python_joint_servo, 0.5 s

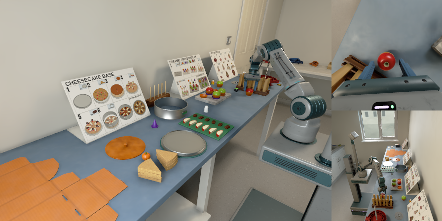R joints 29 50 -33 72 26 65 -17, 482 -461 52, -1 0 -100, 73 68 -1, 70. Torso joints 482. Base. Camera 0 1135 544, 58 -70 -42, -76 -65 3
arm.servo_j([0.510, 0.872, -0.570, 1.263, 0.461, 1.138, -0.288])
arm.gripper.move(0.070)
torso.move(0.482)
base.move(0.000, 0.000, 0.000)

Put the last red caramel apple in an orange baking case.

arm.servo_j([0.502, 0.899, -0.582, 1.276, 0.488, 1.109, -0.304])
arm.gripper.move(0.030)
torso.move(0.480)
